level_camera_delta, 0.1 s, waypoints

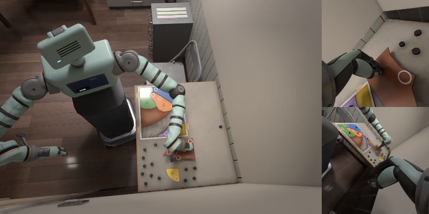R -414 854 107, 0 100 1, 100 0 9, 15, tips 13 25 105, 18 53 105, 3 54 105. L 192 1080 159, 0 100 0, -100 0 -9, 0, tips 13 -34 104, 18 -45 105, 3 -46 105. Base. Camera 1137, 4 93 36, 100 -4 0

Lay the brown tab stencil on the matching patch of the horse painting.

R500500500499500500499t500501500i500499499m500500500 L493482508500515500500t501492497i499505498m500503499 B500500500
